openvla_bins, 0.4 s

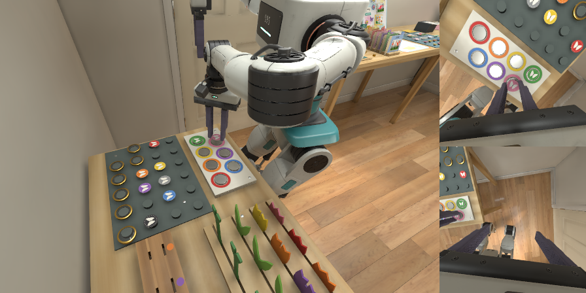R -76 -367 793, -2 75 66, -14 -66 74, 128. L -10 -39 703, -3 74 67, -95 -24 23, 32. Base. Camera 1285, 2 -75 -67

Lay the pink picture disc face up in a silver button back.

128 128 128 128 128 128 255 129 135 135 128 128 128 55 128 128 128
